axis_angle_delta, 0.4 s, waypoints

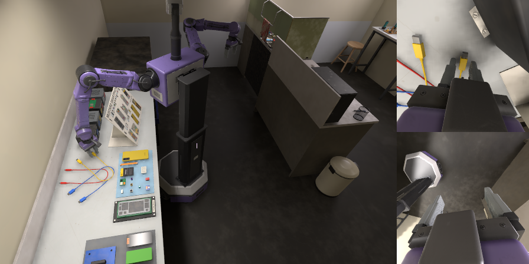R 78 -613 326, 0 0 -100, 0 -100 0, 94. L 160 615 19, 0 0 -100, 10 -99 0, 32. Base. Camera -898 846 1154, 46 -54 -71, -72 -69 6

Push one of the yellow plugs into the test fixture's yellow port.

right position: 0.0 -0.1 0.0
left position: 0.0 0.0 -0.5; rotation: 0.64 -0.76 0.15 0.1
base: 0.0 0.0 0.0
